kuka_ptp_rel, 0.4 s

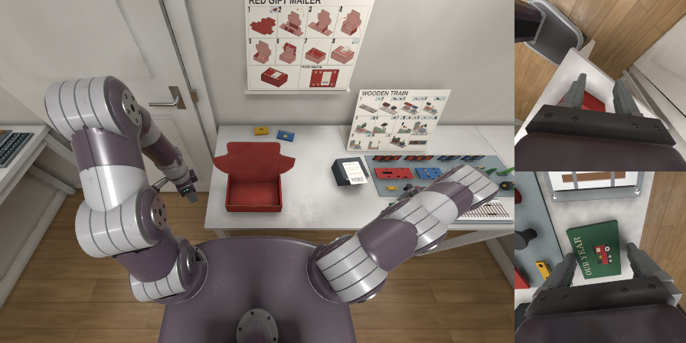R joints 61 79 -6 64 0 44 -158, 321 -650 22, 0 1 -100, -99 -13 0, 93. L joints 13 18 23 123 1 16 -74, 340 251 147, 0 0 -100, 87 50 0, 50. Torso joints 750. Base. Head 0 57. Camera 12 -3 812, 54 0 -84, 0 -100 0

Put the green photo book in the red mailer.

R: PTP_REL {A1 -0.01, A2 0.99, A3 0.08, A4 -0.95, A5 0.00, A6 -0.04, A7 0.02}
L: PTP_REL {A1 -0.05, A2 0.00, A3 -0.01, A4 -0.02, A5 -0.05, A6 0.03, A7 0.10}
